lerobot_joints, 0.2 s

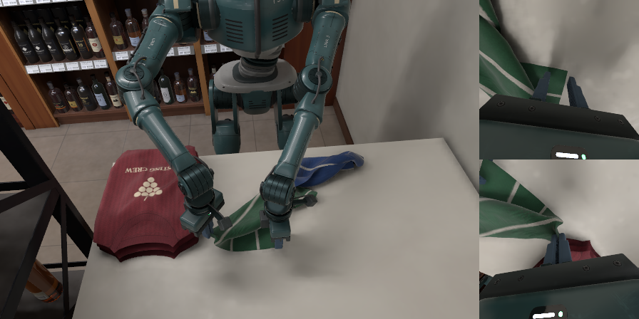R joints 83 20 -102 54 -87 75 -20, 594 -172 887, -1 0 -100, 81 -58 0, 3. L joints 70 -16 -80 11 -110 74 118, 591 9 827, 1 0 -100, 100 0 1, 34. Torso joints 443. Base. Camera 1081 -65 1678, -68 -1 -73, 5 100 -6
{"right_j1.pos": 82.5, "right_j2.pos": 20.1, "right_j3.pos": -101.8, "right_j4.pos": 53.9, "right_j5.pos": -87.1, "right_j6.pos": 74.7, "right_j7.pos": -20.1, "right_grip.pos": 2, "left_j1.pos": 70.1, "left_j2.pos": -16.0, "left_j3.pos": -79.5, "left_j4.pos": 10.8, "left_j5.pos": -109.6, "left_j6.pos": 74.0, "left_j7.pos": 117.9, "left_grip.pos": 31, "t1.pos": 443.4, "forward.pos": 0.0, "left.pos": 0.0, "turn_left.pos": 0.0}

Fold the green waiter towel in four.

{"right_j1.pos": 82.5, "right_j2.pos": 20.1, "right_j3.pos": -101.8, "right_j4.pos": 53.8, "right_j5.pos": -87.1, "right_j6.pos": 74.7, "right_j7.pos": -20.1, "right_grip.pos": 0, "left_j1.pos": 70.2, "left_j2.pos": -17.5, "left_j3.pos": -79.4, "left_j4.pos": 7.5, "left_j5.pos": -109.5, "left_j6.pos": 73.1, "left_j7.pos": 116.4, "left_grip.pos": 31, "t1.pos": 443.5, "forward.pos": -0.1, "left.pos": 0.0, "turn_left.pos": 0.0}
